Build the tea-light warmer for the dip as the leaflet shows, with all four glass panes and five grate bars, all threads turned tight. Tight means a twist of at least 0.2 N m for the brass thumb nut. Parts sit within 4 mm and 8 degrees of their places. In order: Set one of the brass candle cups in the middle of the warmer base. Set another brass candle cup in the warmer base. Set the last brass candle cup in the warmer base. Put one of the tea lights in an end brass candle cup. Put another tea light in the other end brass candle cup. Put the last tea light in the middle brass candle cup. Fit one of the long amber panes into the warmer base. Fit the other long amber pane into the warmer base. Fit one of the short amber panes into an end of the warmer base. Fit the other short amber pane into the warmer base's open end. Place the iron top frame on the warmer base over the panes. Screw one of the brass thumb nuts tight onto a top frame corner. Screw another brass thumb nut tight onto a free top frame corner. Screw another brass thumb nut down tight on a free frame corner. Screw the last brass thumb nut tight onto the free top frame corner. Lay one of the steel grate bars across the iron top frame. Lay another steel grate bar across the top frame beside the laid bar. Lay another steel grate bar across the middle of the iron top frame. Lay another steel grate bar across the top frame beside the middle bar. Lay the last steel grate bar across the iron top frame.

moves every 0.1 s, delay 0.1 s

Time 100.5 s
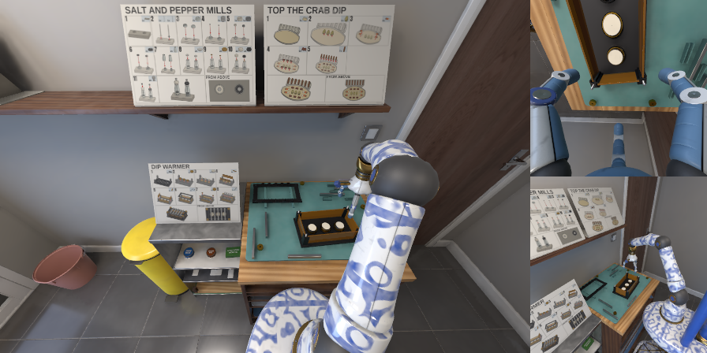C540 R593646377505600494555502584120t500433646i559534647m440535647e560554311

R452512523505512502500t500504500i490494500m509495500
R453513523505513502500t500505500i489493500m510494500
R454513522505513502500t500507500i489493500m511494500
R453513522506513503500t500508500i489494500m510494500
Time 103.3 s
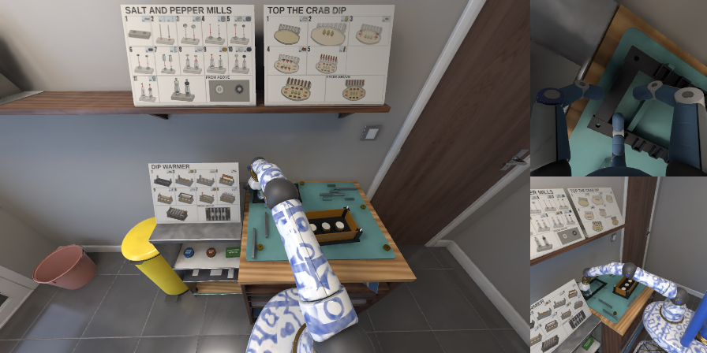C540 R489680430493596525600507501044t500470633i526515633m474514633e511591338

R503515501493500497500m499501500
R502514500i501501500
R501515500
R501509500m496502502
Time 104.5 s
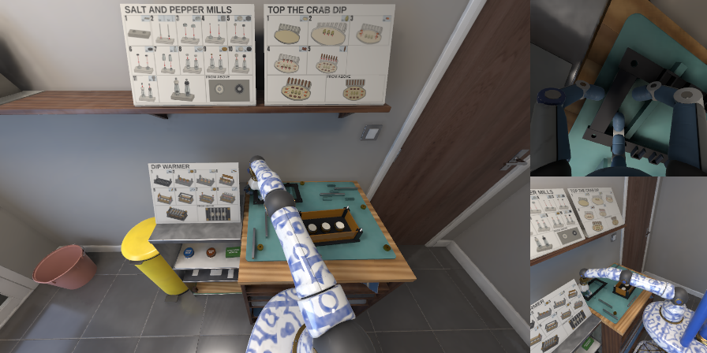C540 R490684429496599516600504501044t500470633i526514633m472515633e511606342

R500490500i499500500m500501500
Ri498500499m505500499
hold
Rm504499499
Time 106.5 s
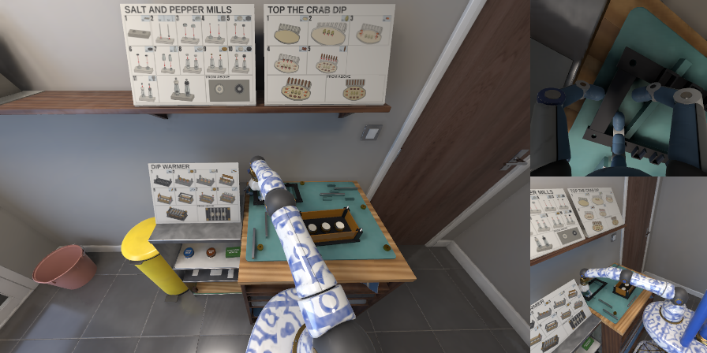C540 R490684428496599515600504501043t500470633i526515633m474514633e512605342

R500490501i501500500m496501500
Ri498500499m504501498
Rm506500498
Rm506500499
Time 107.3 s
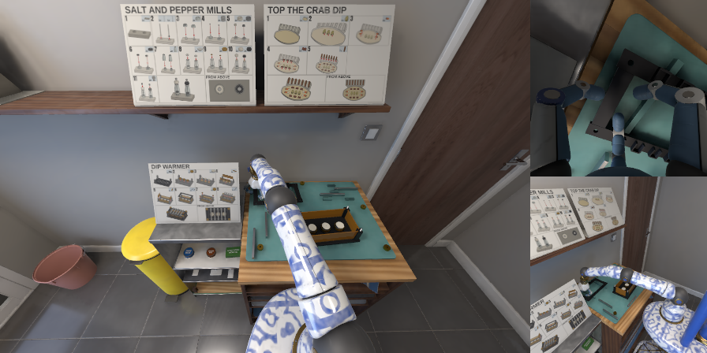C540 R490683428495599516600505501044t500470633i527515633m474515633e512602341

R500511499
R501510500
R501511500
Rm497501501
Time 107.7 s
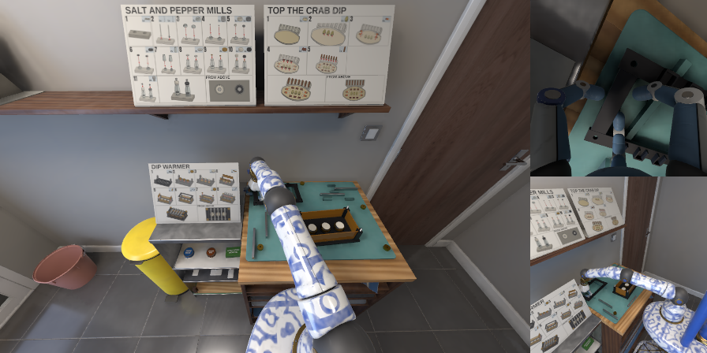C540 R490685428495598517600505501041t500470633i525515632m477514632e511603342

Rm496501501
Ri502500501m495501502
Rm494501502
Ri503500501m493501502
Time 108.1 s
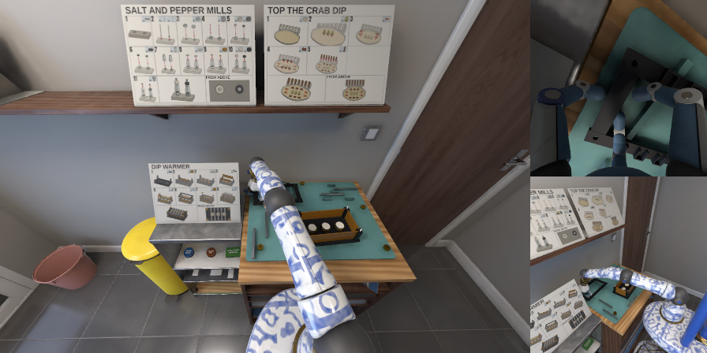C540 R490686428496599516600504501040t500470633i524515632m478514632e511604342

R501503500m492502502
R501499499500500501500m491502502
R501497497496496500500i504501502m490502502
R501497494493493498500
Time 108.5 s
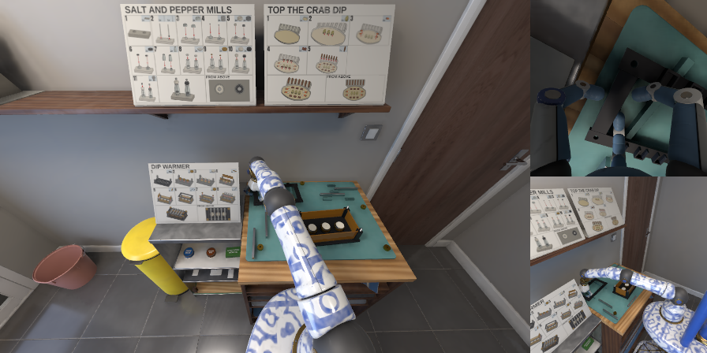C540 R490685427496599514600503501042t500470633i525515632m475515633e511604341

R501499495494495498500i504500501
R500501497
Ri502500500m497501501
Ri501500500m498501501
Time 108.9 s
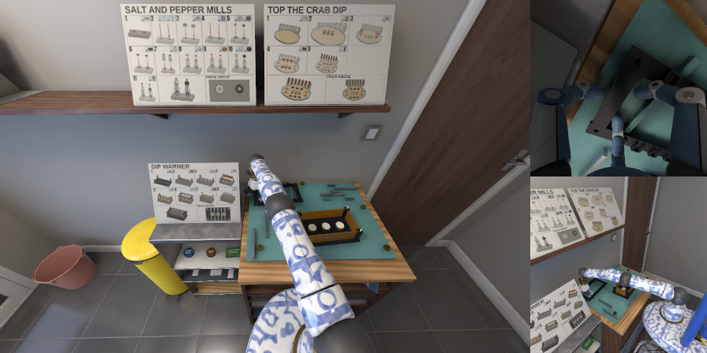C540 R490684426498600508600501507046t500470633i528515633m471515633e512612343

Rt500501500i499500500m501500500
R501504498499498500500t500502499i499500499m502500499
R501507498499497500500t500505498i495498498m506498498
R501508499t500500499i497499499m502500500
R500508500t500499500
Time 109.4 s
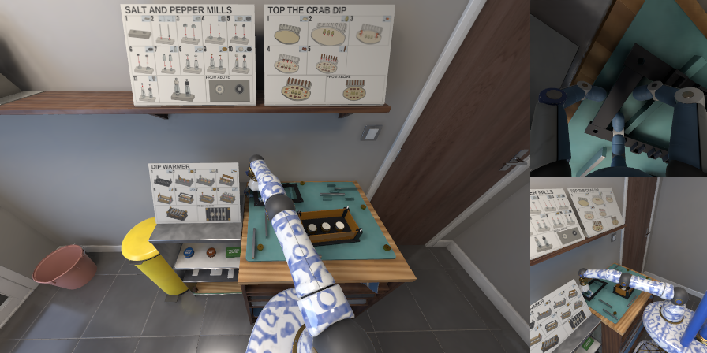C540 R490686425498600506600501510038t500473632i525514632m477514631e512613343

R500506500t500498501i500500501m497501502
Ri501500501
R500505500500500501500m495501502
Ri502501501m494501502
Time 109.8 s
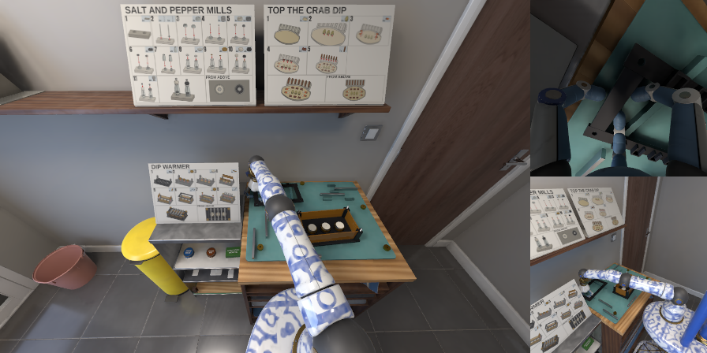C540 R491686425499600506599501510037t500472632i523514632m479514631e512613343

Rm493501503
Rt500504500i499499501m498498502
Rt500506500i497497501m502497501
Rm503497500
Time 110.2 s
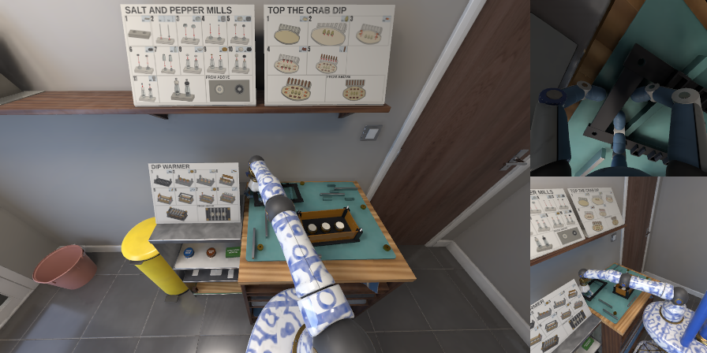C540 R491687425498600505599501510035t500473633i522514632m479514632e512614343

Rt500499500i496497500m503497500
Ri495497500m503497501
Rm503497501
Ri495497500m503497501
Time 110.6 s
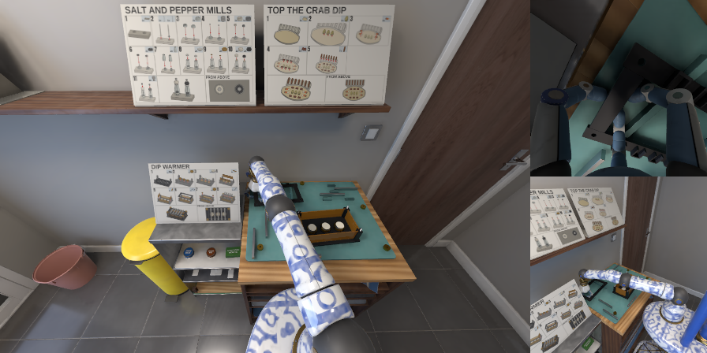C540 R491687425498600506599501510028t500473633i517510633m483511632e512614343

Ri495497499m504497500
Ri495497499
Ri495497499m504497500
Ri495497500
Ri495496499m504498500
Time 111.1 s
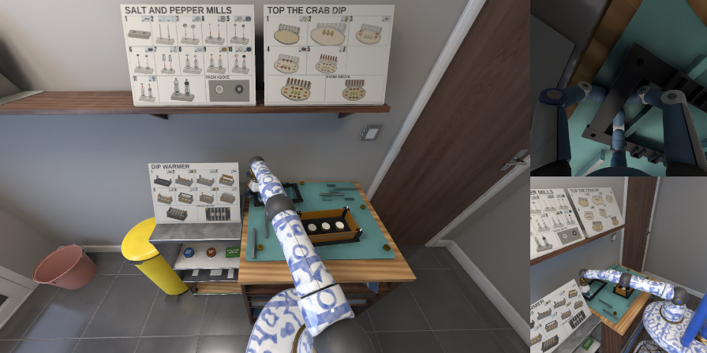C540 R491687425498600506599502510023t500473633i512508634m485508633e512613343

Ri495496499m504498500
Ri495496499m504497500
R498502500i495496499m504497500
Rt500498500i494496499m505497500
Rt500495500i494495498
Ri494495498m505497499
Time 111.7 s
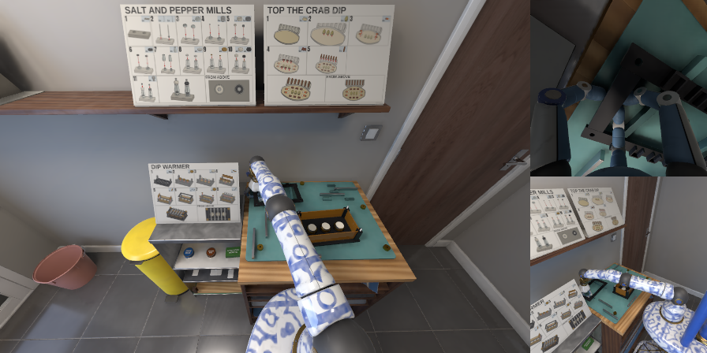C540 R491687425498600506599501510020t500472633i509507634m488507633e512613343

Rm505497499
Rm505497500
Rt500499501
Rm505497500
Rt500508497i489493490m510494491
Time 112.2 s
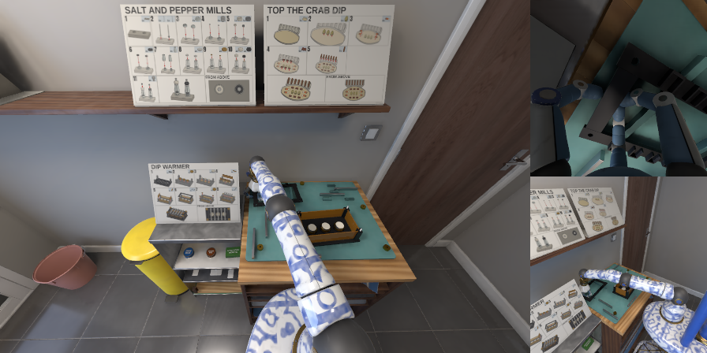C540 R491687425498600506599502510016t500467634i506504634m492505633e512613343

Rt500517492i479487479m519489481
Rt500523487i474485469m524486471
Rt500518489i475488472m524488474
R500498500t500513493i475493476m527492476
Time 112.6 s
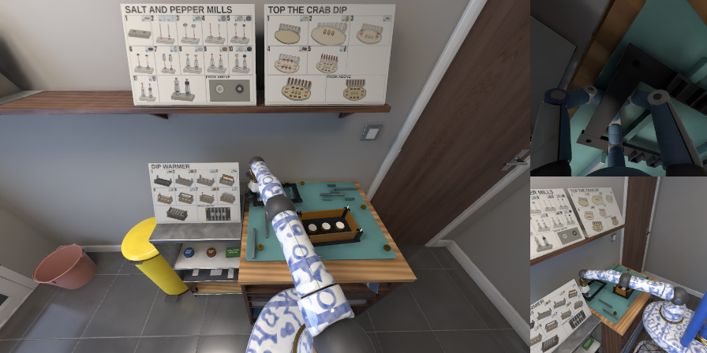C540 R490688425498600506599502510005t500483627i504494629m494496629e512614343

R500494500500499500500t500512494
R501490499t500512493
R501487499500499500500t500513491i475494475
R502485499t500514490
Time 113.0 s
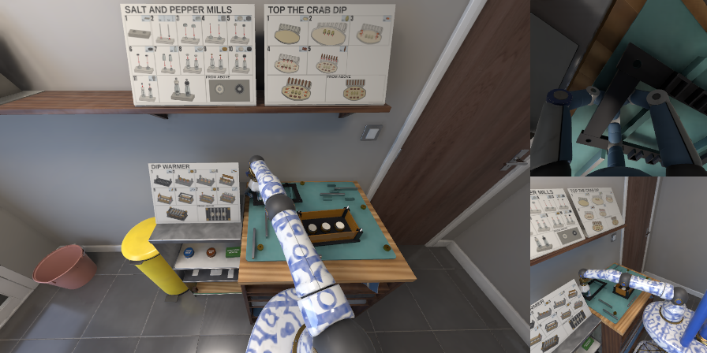C540 R491686425498600506599501511004t500484629i504494630m495495630e512613343

R503481499m526493474
R503476499i475493474
R504473500
R506472500501499500500t500501503i499507502m502506502
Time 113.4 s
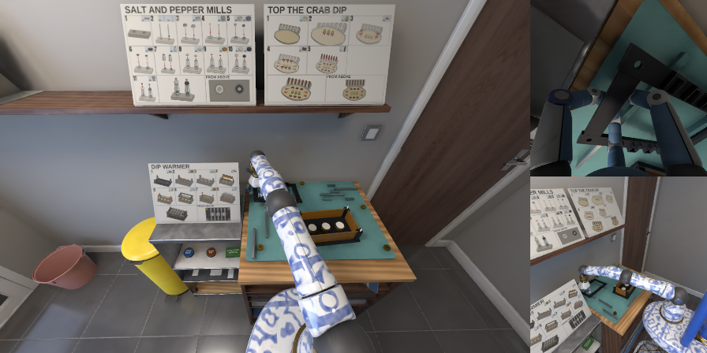C540 R492678424498600506599501511003t500485629i504495630m495496630e512607342

R508471499503499500500t500504503
R510468499505500500500t500504503
R508477499t500505501
R504489499t500506500
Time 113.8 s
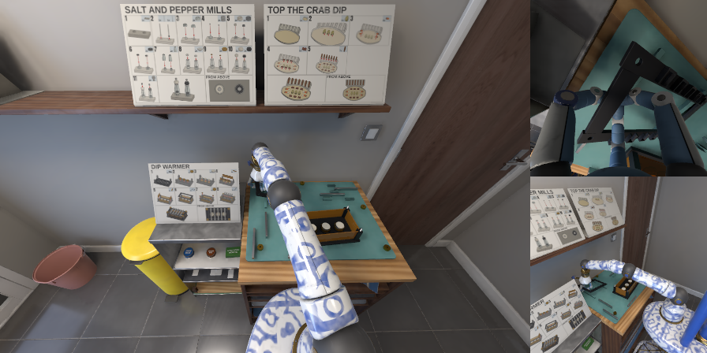C540 R495666425498599511599501512001t500488633i507503635m494503634e514594340

Rt500506500
Rt500506499
R501496499t500507494i489494491m511494492
R503492499502500500500t500515487i479488479m520488480
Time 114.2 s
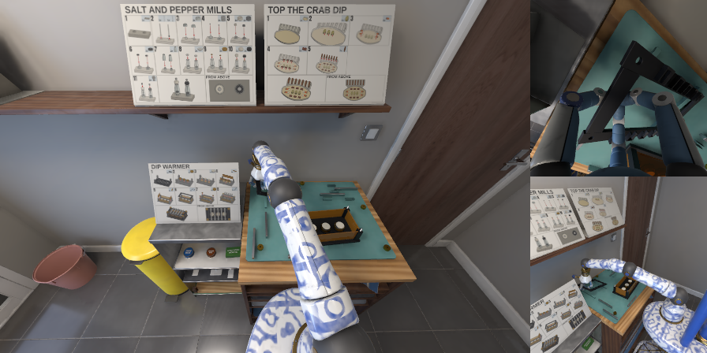C540 R495665424498599511599501512000t500491635i507504635m494504634e514592339

R505485500503499500500t500521480i472484467m527484468
R509477499505499500500
R513471500506499500500
R518467500506500500500
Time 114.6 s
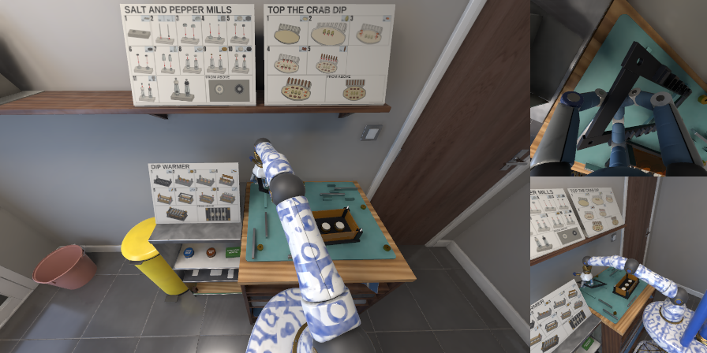C540 R498659424498599516599500513000t500493633i505502633m495502633e515585336

R521467501507500501500i473485468m527485469
R525468502509499501500
R527469501510499501500
R529471501511499502500
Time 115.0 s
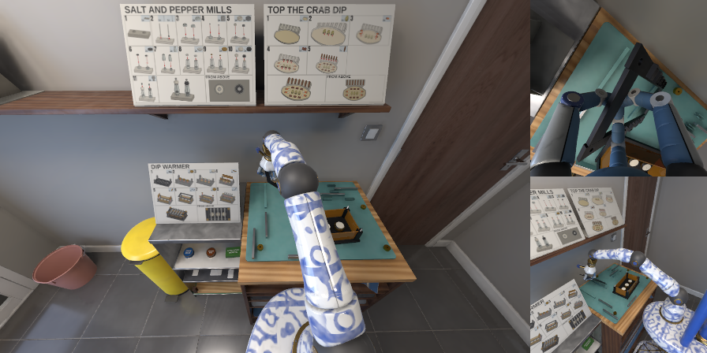C540 R508646426496596527599500514000t500493633i505502633m495502633e519572330

R531474502512499502500
R532477502511499501500
R533478502508499501500i474486470m526486470
R534481503506499501500i474486469
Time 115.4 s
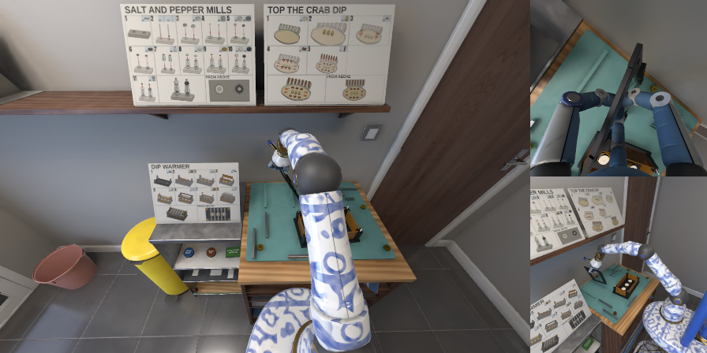C540 R521636427494590542599500515000t500493633i505502633m495502633e527560322

R536483504505498501500
R537485504504498501500
R536486504504499500500
R534485503
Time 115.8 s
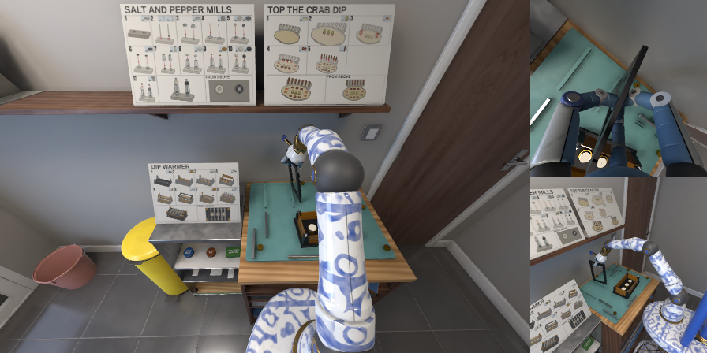C540 R536630429491587548598500517000t500493632i505502633m495502633e535557320

R528481501501500500500
R516473496
R506466491499500500500
R503463485497500499500
